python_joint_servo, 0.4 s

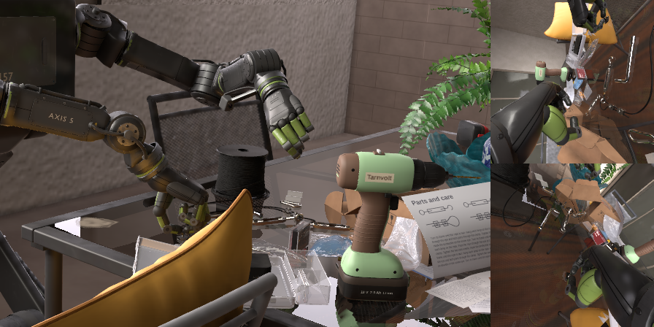R joints 82 27 -100 81 80 -37 8, 553 -22 6, 4 3 -100, 63 78 5, 0, tips 18 37 106, 19 54 108, 6 45 63, -10 42 56, -22 42 51. L joints 55 47 -45 94 59 -56 -39, 610 250 119, 56 24 -80, -47 88 -6, 13, tips 17 -27 106, 17 -67 107, 7 -43 74, -10 -40 66, -21 -40 59. Torso joints 266. Camera 1435 -1062 481, -57 78 -24, 80 60 7
right.servo_j([1.438, 0.464, -1.748, 1.422, 1.395, -0.638, 0.146])
right.gripper.move(0.000)
right.move_thumb(0.018, 0.037, 0.106)
right.move_index(0.019, 0.054, 0.108)
right.move_middle(0.006, 0.045, 0.063)
right.move_ring(-0.010, 0.042, 0.056)
right.move_little(-0.022, 0.042, 0.051)
left.servo_j([0.966, 0.825, -0.793, 1.641, 1.032, -0.978, -0.672])
left.gripper.move(0.013)
left.move_thumb(0.017, -0.027, 0.106)
left.move_index(0.017, -0.067, 0.107)
left.move_middle(0.007, -0.043, 0.074)
left.move_ring(-0.010, -0.040, 0.066)
left.move_little(-0.021, -0.040, 0.059)
torso.move(0.266)

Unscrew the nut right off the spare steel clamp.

right.servo_j([1.291, 0.375, -1.467, 1.115, 1.839, -0.939, -0.839])
right.move_thumb(0.019, 0.042, 0.103)
right.move_index(0.020, 0.048, 0.105)
right.move_ring(-0.010, 0.042, 0.057)
right.move_little(-0.021, 0.041, 0.051)
left.servo_j([0.963, 0.825, -0.794, 1.640, 1.031, -0.975, -0.673])
left.gripper.move(0.014)
left.move_index(0.017, -0.068, 0.108)
left.move_middle(0.007, -0.044, 0.073)
left.move_ring(-0.010, -0.041, 0.065)
left.move_little(-0.022, -0.040, 0.058)
torso.move(0.267)
